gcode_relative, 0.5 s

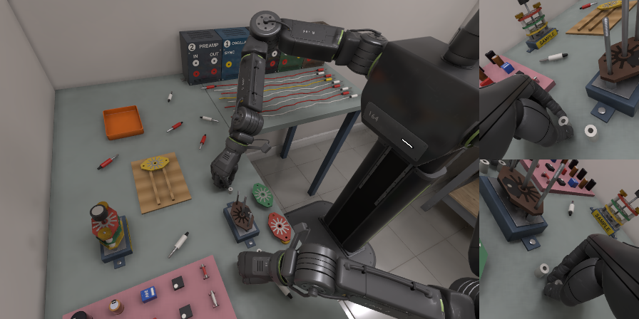R 537 -132 18, -3 5 -100, 91 42 0, 5, tips 14 27 105, 18 42 105, 3 48 106, -11 41 102, -24 43 92. L 577 100 18, -12 -29 -95, -90 43 -2, 4, tips 12 -27 105, 13 -50 106, 5 -37 56, -8 -34 50, -18 -33 45. Base. Camera 741 267 619, -35 -58 -73, -90 42 9

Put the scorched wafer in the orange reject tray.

T1 G91 G1 X0.5 Y0.0 Z8.5 A0.0 B0.0 C0.0 S33.3
T1 M100 (thumb) -1.0 -14.0 -0.3
T1 M100 (index) -0.4 18.7 1.3
T1 M100 (middle) -0.1 13.7 -0.4
T1 M100 (ring) 0.0 15.7 -0.1
T1 M100 (little) 0.5 17.8 0.0
T2 G91 G1 X-0.4 Y0.0 Z8.7 A0.0 B0.0 C0.0 S15.0
T2 M100 (thumb) -0.2 6.5 0.2
T2 M100 (index) -1.1 -7.2 0.2
T2 M100 (middle) 0.1 -0.1 1.7
T2 M100 (ring) 0.0 1.1 3.6
T2 M100 (little) -0.3 0.4 1.0
